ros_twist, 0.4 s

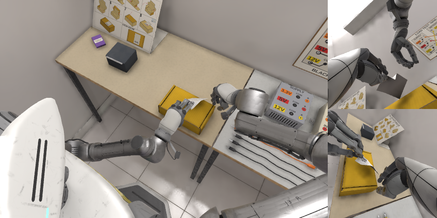R 617 -131 953, 4 3 -100, 57 82 5, 12, tips 16 37 134, 24 64 136, 6 65 135, -11 65 131. L 546 -32 962, 93 2 -37, -37 5 -93, 0, tips 18 -46 134, 26 -57 134, 7 -53 134, -11 -47 60. Base. Camera 122 -209 1751, 40 28 -88, 55 -84 -2

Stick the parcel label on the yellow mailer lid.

right_twist: {linear: {x: 0.000, y: 0.000, z: 0.000}, angular: {x: 0.00, y: 0.00, z: 0.00}}
right_gripper: {position: 0.012}
right_thumb: {thumb_x: 0.000, thumb_y: 0.000, thumb_z: 0.000}
right_index: {index_x: 0.000, index_y: 0.000, index_z: 0.000}
right_middle: {middle_x: 0.000, middle_y: 0.000, middle_z: 0.000}
right_ring: {ring_x: 0.000, ring_y: 0.000, ring_z: 0.000}
left_twist: {linear: {x: 0.001, y: -0.004, z: 0.001}, angular: {x: 0.42, y: -0.02, z: -0.11}}
left_gripper: {position: 0.000}
left_thumb: {thumb_x: 0.000, thumb_y: 0.000, thumb_z: 0.000}
left_index: {index_x: 0.000, index_y: 0.000, index_z: 0.000}
left_middle: {middle_x: 0.000, middle_y: 0.000, middle_z: 0.000}
left_ring: {ring_x: 0.000, ring_y: 0.000, ring_z: 0.000}
cmd_vel: {linear: {x: 0.000, y: 0.000}, angular: {z: 0.000}}
